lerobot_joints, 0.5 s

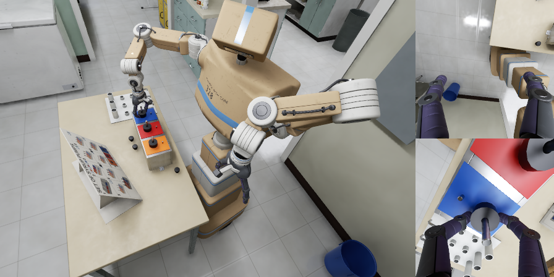R joints 85 60 -103 112 -74 -9 116, 319 -379 158, 0 0 -100, 92 40 0, 38, tips 0 -27 145, 0 27 146. L joints -8 146 25 126 -54 46 -110, 287 333 443, 0 0 -100, 0 -100 0, 126, tips 0 74 146, 0 -74 147. Torso joints 591. Base. Camera 601 535 1093, -42 -47 -78, -82 57 10
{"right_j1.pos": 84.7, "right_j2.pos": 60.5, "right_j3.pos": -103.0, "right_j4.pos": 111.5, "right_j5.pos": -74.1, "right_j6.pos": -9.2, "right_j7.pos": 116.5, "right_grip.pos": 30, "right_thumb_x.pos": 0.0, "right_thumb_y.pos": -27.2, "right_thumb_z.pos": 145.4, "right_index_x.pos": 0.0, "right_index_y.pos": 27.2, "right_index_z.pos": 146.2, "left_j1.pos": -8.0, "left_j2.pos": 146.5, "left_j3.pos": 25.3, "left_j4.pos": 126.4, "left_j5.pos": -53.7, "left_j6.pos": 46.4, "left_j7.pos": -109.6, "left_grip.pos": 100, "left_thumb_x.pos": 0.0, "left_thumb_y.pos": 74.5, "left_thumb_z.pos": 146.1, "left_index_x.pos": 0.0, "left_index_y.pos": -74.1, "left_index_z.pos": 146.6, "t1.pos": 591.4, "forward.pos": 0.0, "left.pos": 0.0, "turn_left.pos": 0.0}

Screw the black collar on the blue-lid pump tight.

{"right_j1.pos": 84.7, "right_j2.pos": 60.4, "right_j3.pos": -102.8, "right_j4.pos": 111.5, "right_j5.pos": -74.4, "right_j6.pos": -9.1, "right_j7.pos": 117.6, "right_grip.pos": 38, "right_thumb_x.pos": 0.0, "right_thumb_y.pos": -34.6, "right_thumb_z.pos": 145.6, "right_index_x.pos": 0.0, "right_index_y.pos": 34.4, "right_index_z.pos": 146.5, "left_j1.pos": -7.9, "left_j2.pos": 146.5, "left_j3.pos": 25.3, "left_j4.pos": 126.5, "left_j5.pos": -53.7, "left_j6.pos": 46.4, "left_j7.pos": -109.6, "left_grip.pos": 100, "left_thumb_x.pos": 0.0, "left_thumb_y.pos": 74.5, "left_thumb_z.pos": 146.0, "left_index_x.pos": 0.0, "left_index_y.pos": -74.1, "left_index_z.pos": 146.5, "t1.pos": 591.4, "forward.pos": 0.0, "left.pos": 0.0, "turn_left.pos": 0.0}
